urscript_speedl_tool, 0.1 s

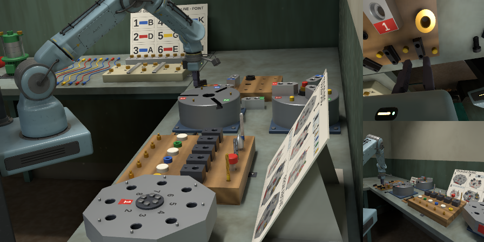R 5 559 1932, 0 100 0, -25 0 -97, 25. Base. Camera 622, -3 35 94, 100 9 0

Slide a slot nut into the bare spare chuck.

speedl(in_tool([0.009, 0.001, 0.084, 0.00, 0.00, 0.00]), a=5)
rq_move(167)
set_base([0.000, 0.000, 0.00])
